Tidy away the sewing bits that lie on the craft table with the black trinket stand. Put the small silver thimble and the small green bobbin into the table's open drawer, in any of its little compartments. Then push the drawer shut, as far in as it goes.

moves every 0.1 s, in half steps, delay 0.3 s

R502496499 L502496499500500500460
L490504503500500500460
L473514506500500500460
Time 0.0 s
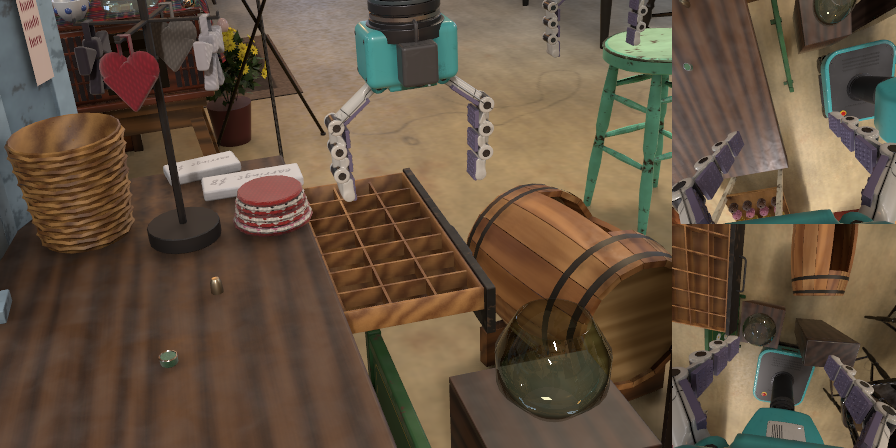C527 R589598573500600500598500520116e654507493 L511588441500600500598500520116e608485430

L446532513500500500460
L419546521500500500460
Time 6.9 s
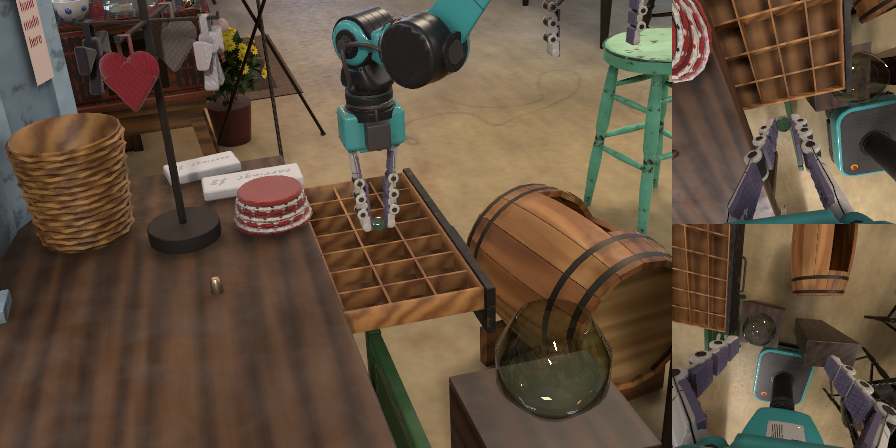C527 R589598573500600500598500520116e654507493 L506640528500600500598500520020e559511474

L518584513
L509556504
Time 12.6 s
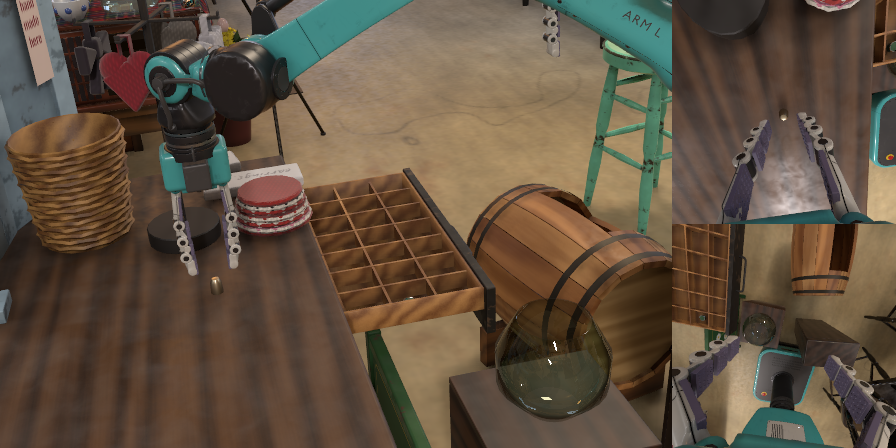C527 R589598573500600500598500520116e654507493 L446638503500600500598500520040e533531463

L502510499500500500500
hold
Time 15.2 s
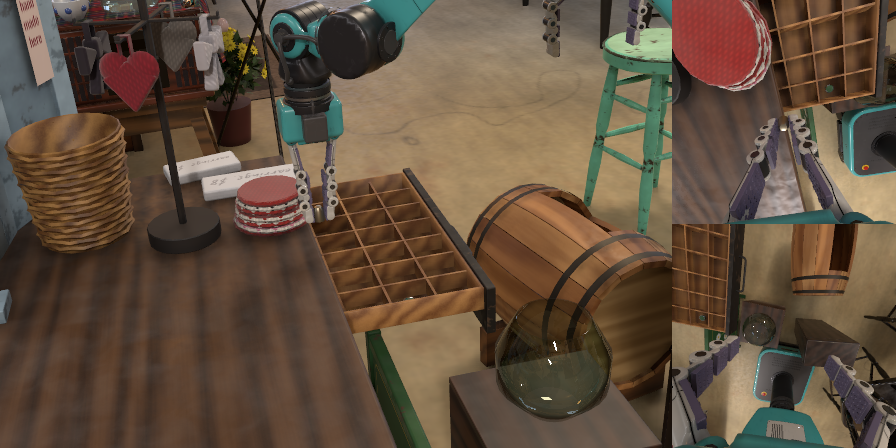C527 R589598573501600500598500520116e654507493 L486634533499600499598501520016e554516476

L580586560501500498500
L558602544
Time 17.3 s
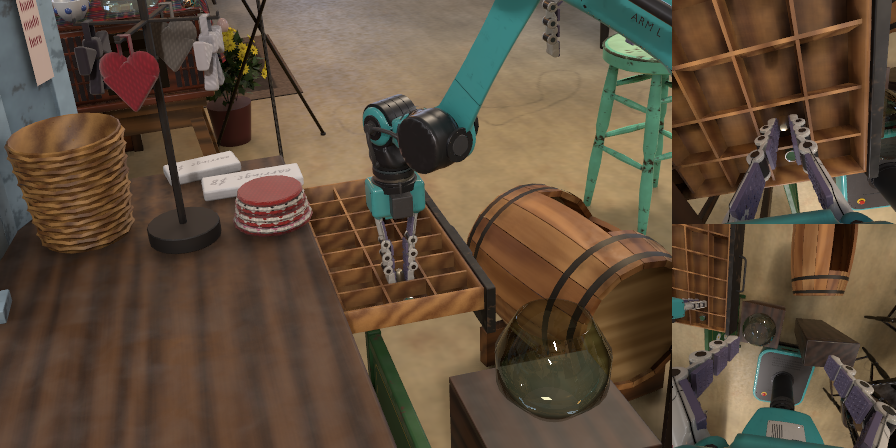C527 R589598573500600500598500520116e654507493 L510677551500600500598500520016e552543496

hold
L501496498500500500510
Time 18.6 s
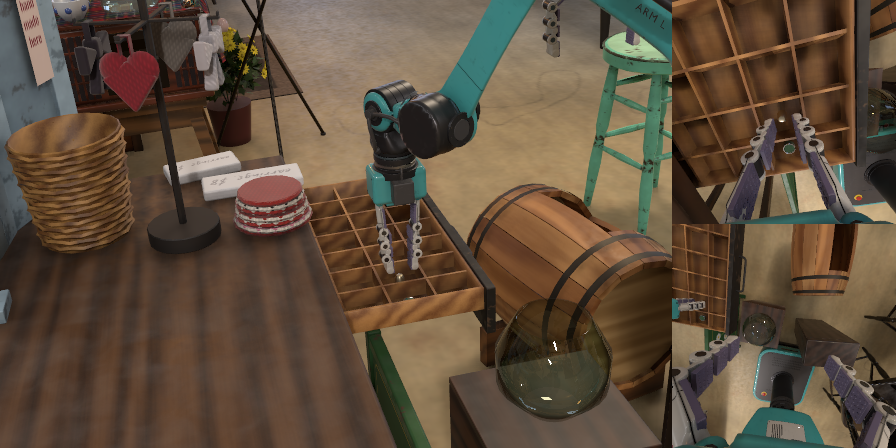C527 R589598573501600500598500520116e654507493 L513667551500600500598500520026e556535494

L626490549
L629496551
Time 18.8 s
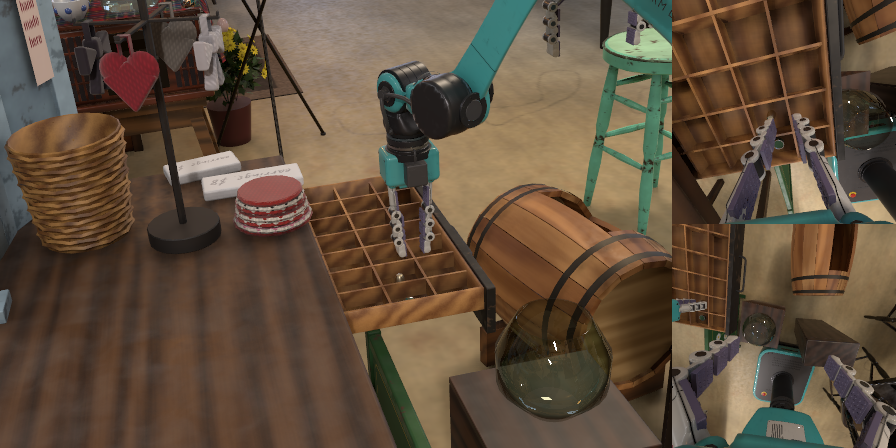C527 R589598573501600500598500520116e654507493 L521663555500600500598500520026e561531495

L615514546
L590538539
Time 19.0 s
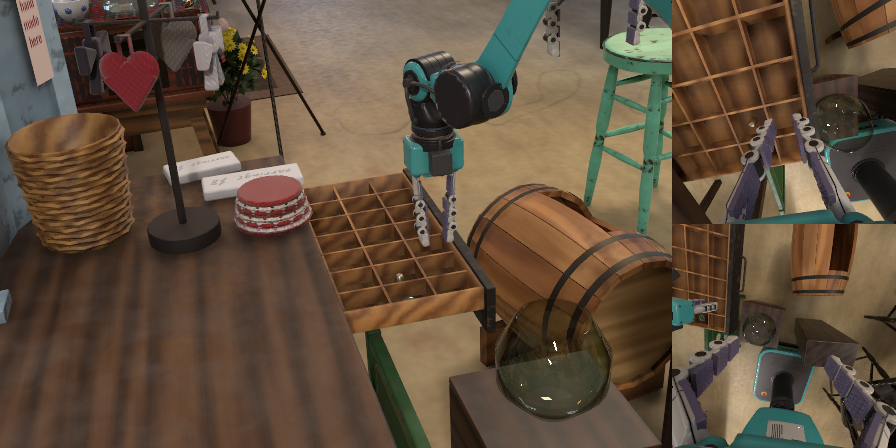C527 R589598573501600500598500520116e654507493 L531662559500600500598500519026e566530497

L557556525
R501498498 L524558512
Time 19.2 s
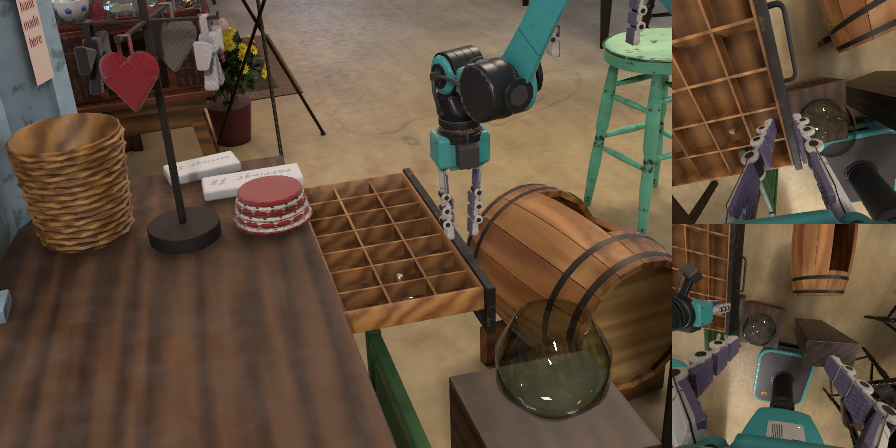C527 R589598573500600500598500520116e654507493 L541663563500600500598501519026e571529500

L505542503
L498522499
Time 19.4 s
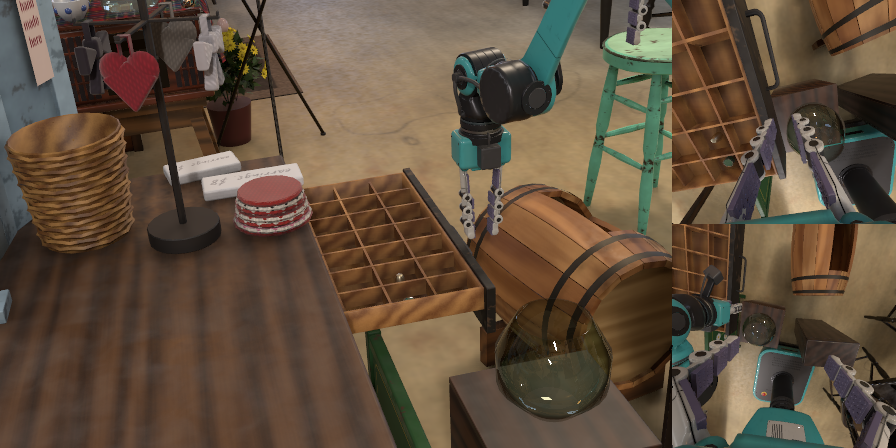C527 R589598573500600500598500520116e654507493 L547668565499600500598501519026e573533503

hold
hold
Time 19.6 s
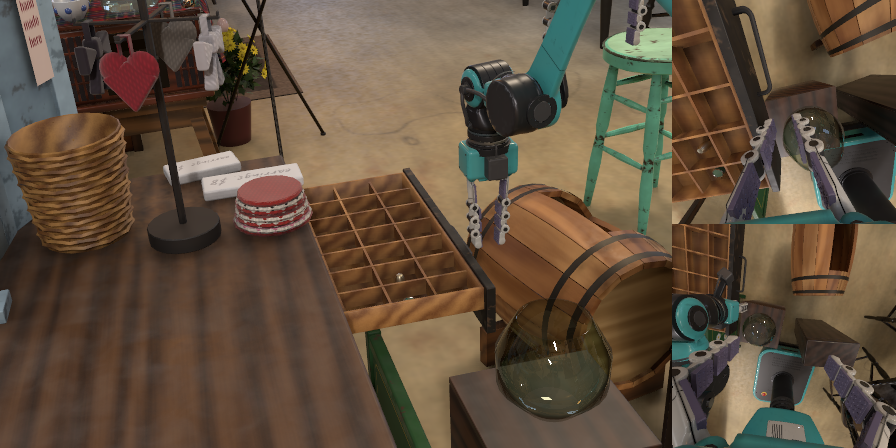C527 R589598573500600500598500520116e654507493 L548672566500600500598500519026e573537505

hold
hold
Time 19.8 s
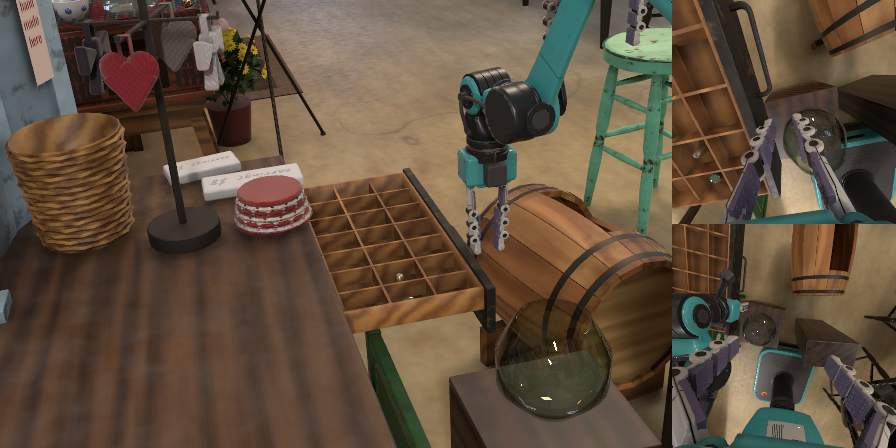C527 R589598573500600500598500520116e654507493 L547673566500600500598500519026e573538505

L484498496500500500474
L469498494
L454498490500498500500
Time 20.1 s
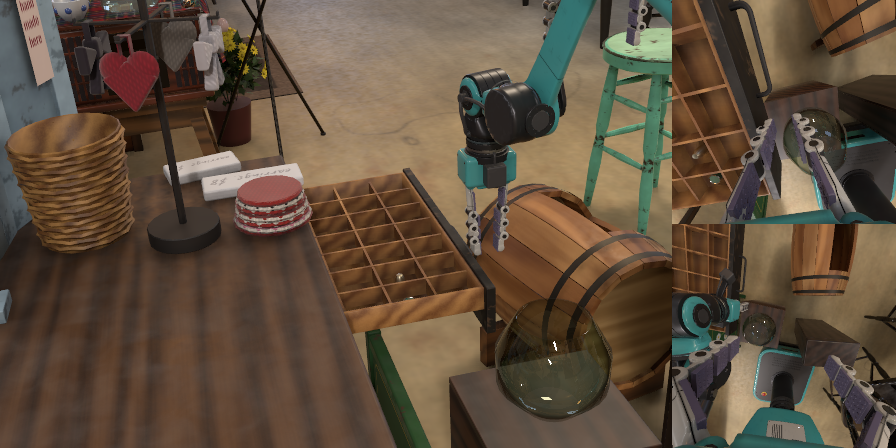C527 R589598573500600500598500520116e654507493 L547674566500600500598500519026e573538505

L442496487
L426496482
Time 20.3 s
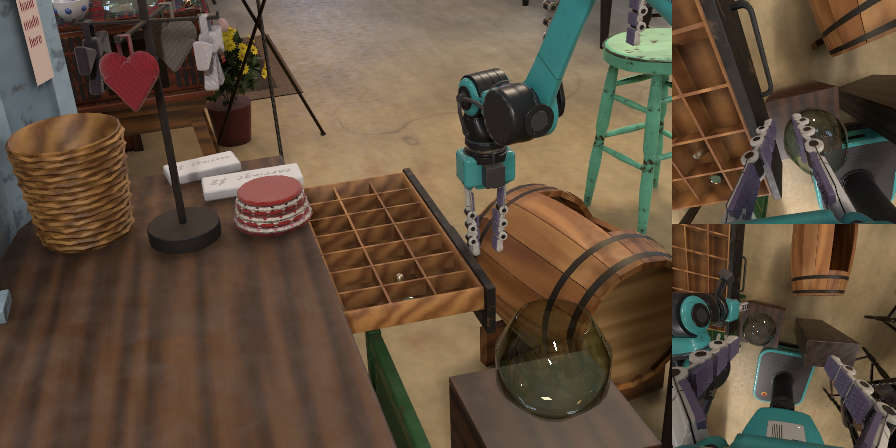C527 R589598573500600500598500520116e654507493 L545674565500600500598500519025e571538505

L407496479
L393496474
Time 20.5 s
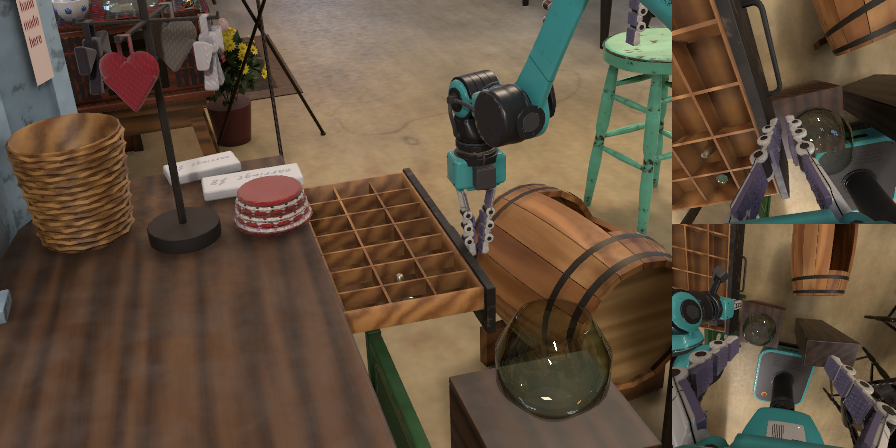C527 R589598573500600500598500520116e654507493 L541674565501600500598499520000e569539504

L386496472
L384496473
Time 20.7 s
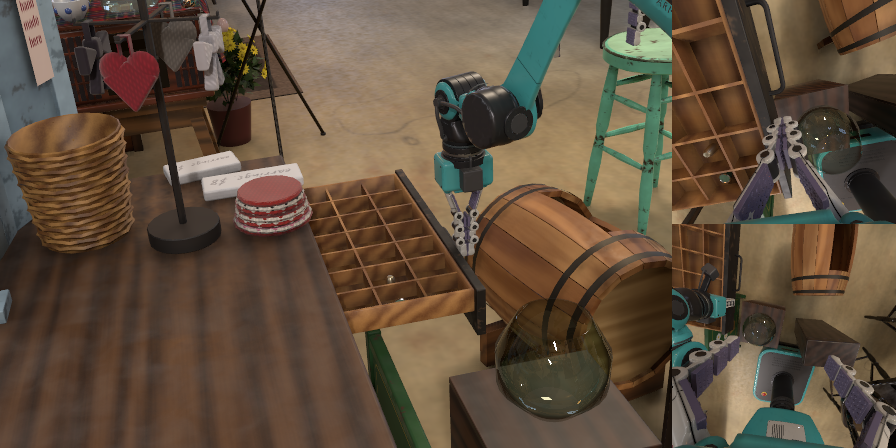C527 R589598573500600500598500520116e654507493 L534674563501600500598499520000e566540502

L384496473
L386496472
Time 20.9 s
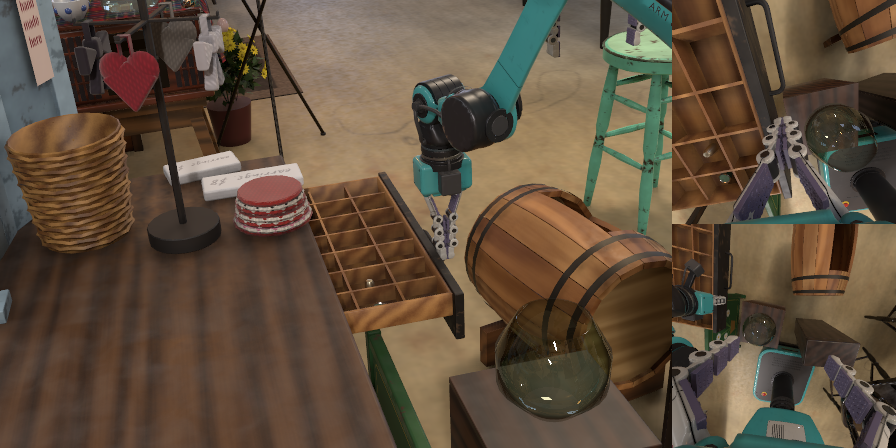C527 R589598573500600500598500520116e654507493 L525674561501600500598499520000e561541501

L390498473
L409498478
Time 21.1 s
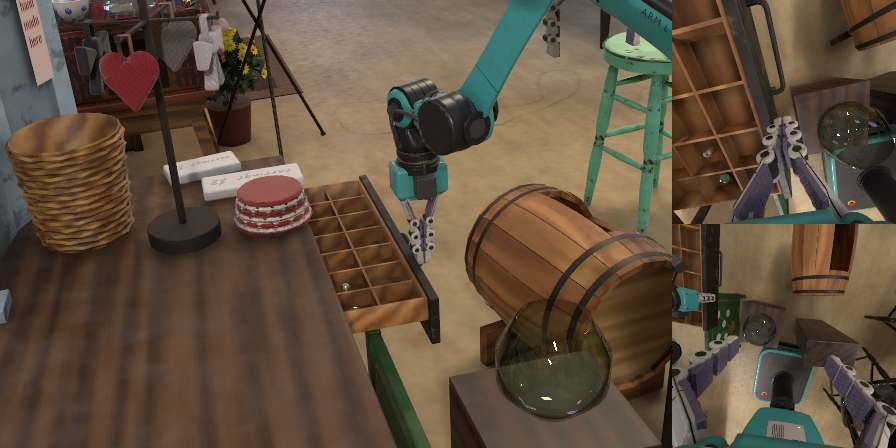C527 R589598573500600500598500520116e654507493 L515674560501600500598499520000e557543499

L426498482
L446496486
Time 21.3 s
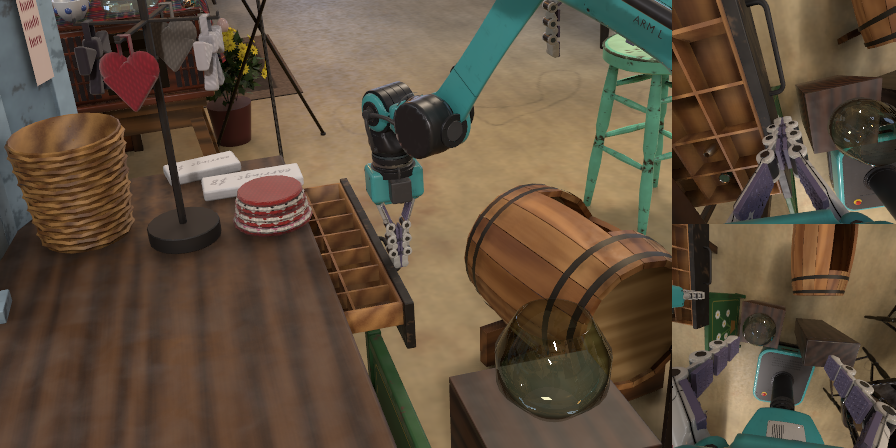C527 R589598573500600500598500520116e654507493 L506674558501600500598499520000e552545497

L459496489
L475496493
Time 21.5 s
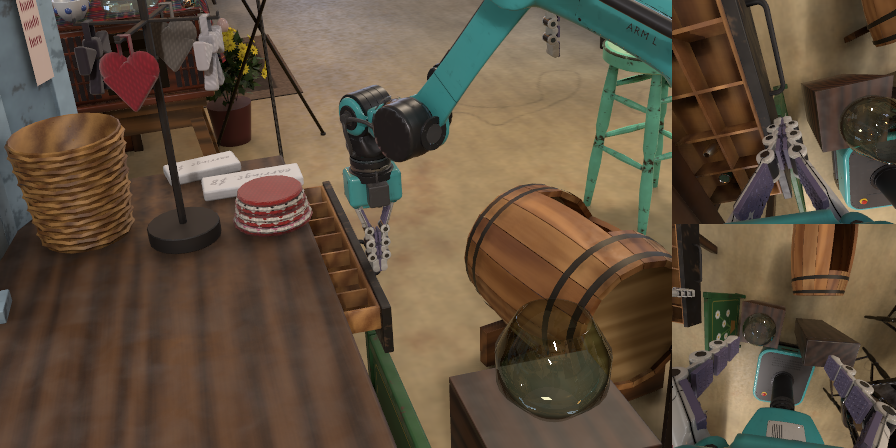C527 R589598573500600500598500520116e654507493 L499674556501600500598499520000e549547495

hold
hold
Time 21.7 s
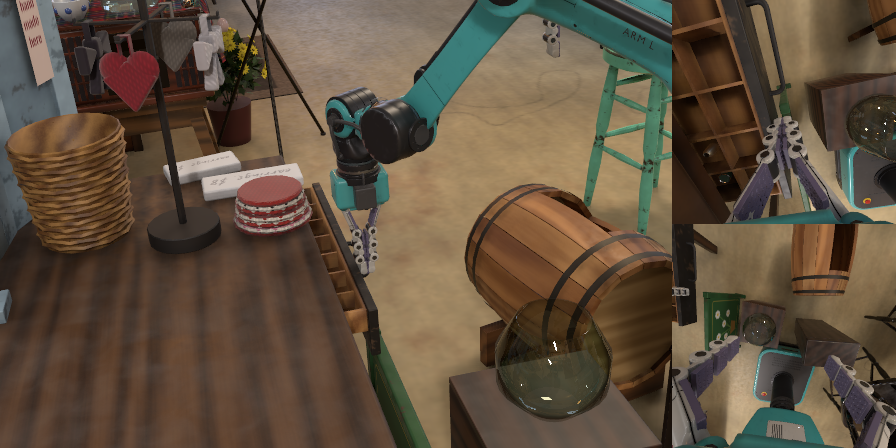C527 R589598573500600500598500520116e654507493 L496674556501600500598499520000e548548495

hold
R500496500 L526490505499500504540
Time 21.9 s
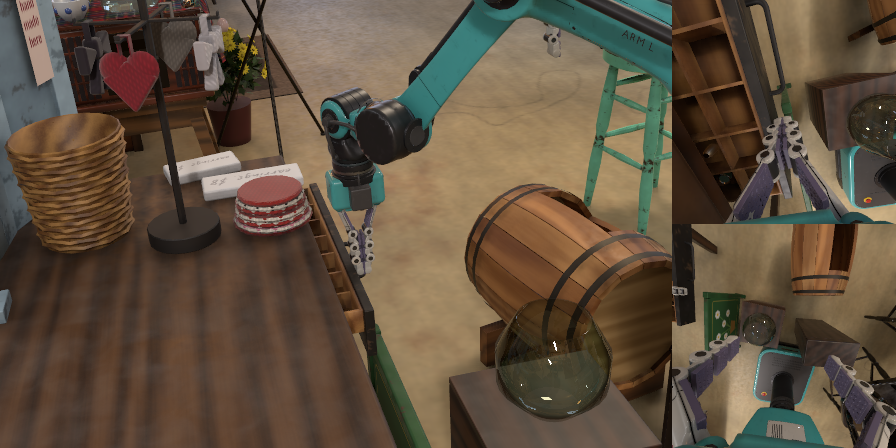C527 R589598573500600500598500520116e654507493 L495674555501600500598499520000e548549494

R502496499 L566480514499500504540
L604458522501500502540
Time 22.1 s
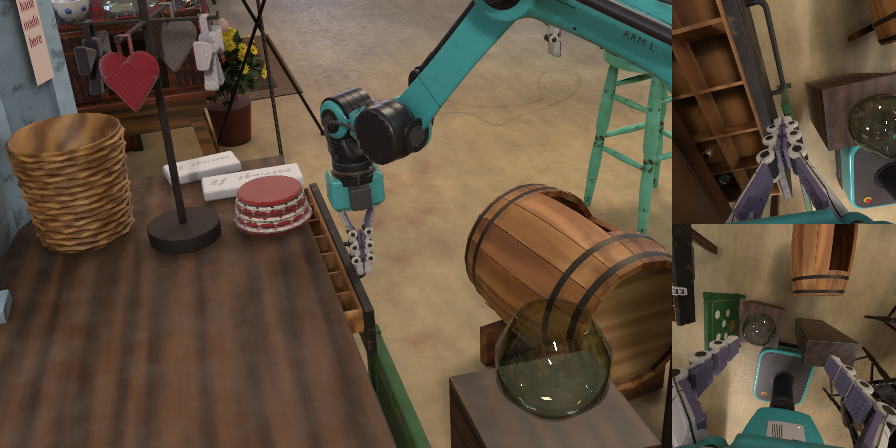C527 R589598573500600500598500520116e654507493 L495674555502600500598498520000e548549494

R506496498 L613436526500500500540
L595412521500500500540
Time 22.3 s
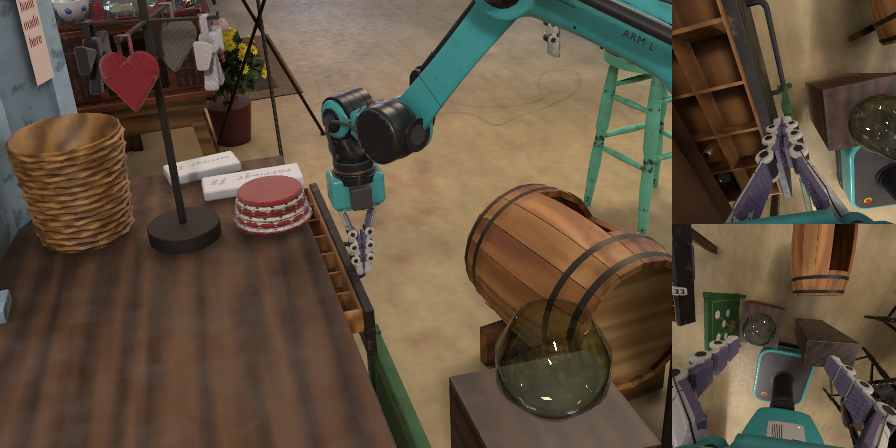C527 R588598573501600500598499520116e654507493 L498673556500600500598500520018e549547495

R501496498 L568400514500500500540
L541406507500500500539
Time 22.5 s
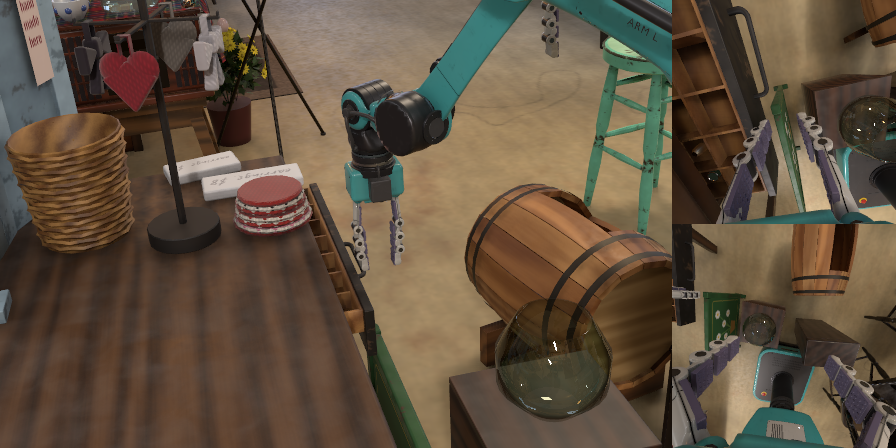C527 R589598573501600500598500520116e654507493 L507669558500600500598500520053e554541496

L523424502
L513452501
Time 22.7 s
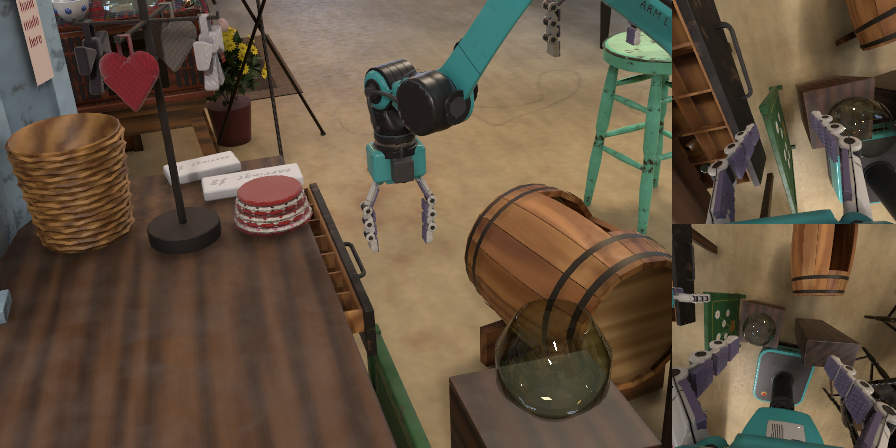C527 R589598573500600500598500520116e654507493 L514661559500600500598500520093e559534495

R502498499
hold
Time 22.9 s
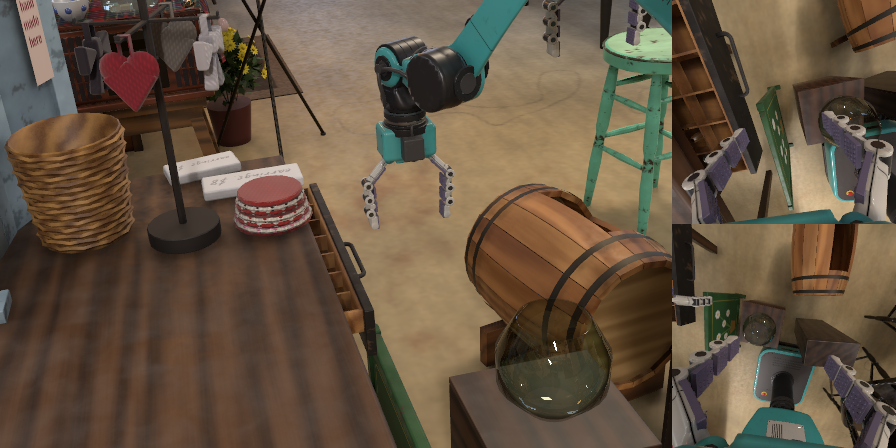C527 R589598572500600500598500520116e654507493 L516654560500600500598500520116e561528493

hold
hold
